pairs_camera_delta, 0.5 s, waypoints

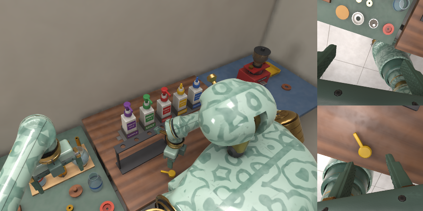R 60 228 1035, -2 71 71, 43 -63 65, 52. L -285 210 722, -1 71 71, 79 -42 44, 110. Base. Camera 993, 2 -71 -71

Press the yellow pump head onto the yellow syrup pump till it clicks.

R: position x=+2 y=+32 z=+4 rotation rx=-0.5 ry=-1.8 rz=-1.7 | L: position x=+0 y=+0 z=+0
